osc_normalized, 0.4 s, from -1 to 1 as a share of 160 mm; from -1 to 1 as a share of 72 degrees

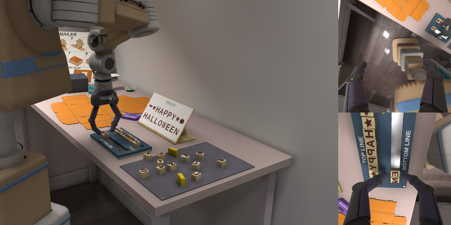R 363 -97 39, 0 -1 -100, -87 49 0, 32, tips 0 -25 145, 0 24 146. L 282 204 368, 0 0 -100, 0 -100 0, 126, tips 0 75 146, 0 -74 147. Base. Camera -636 -821 515, 85 41 -32, 44 -90 1

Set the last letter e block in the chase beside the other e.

[-0.071, -0.344, 0.092, 0.003, 0.001, 0.008, 0.43, 0.000, -0.003, 0.006, 0.000, 0.003, 0.006, -0.001, 0.001, 0.000, 0.000, 0.000, 0.000, -1.00, 0.000, 0.000, 0.000, 0.000, 0.000, 0.000, 0.000, 0.000, 0.000]
